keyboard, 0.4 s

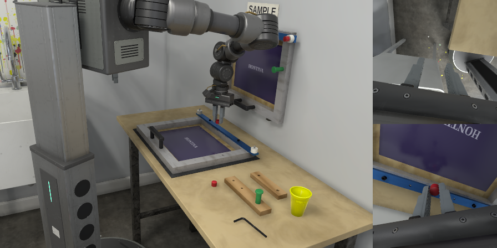R 149 513 1325, 0 100 0, -85 0 53, 17. L -344 432 1638, 0 100 0, 35 0 -94, 40. Base. Camera 602, 1 37 93, 100 -3 0

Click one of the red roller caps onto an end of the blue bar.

R> a28 r4 w89 q5 x17
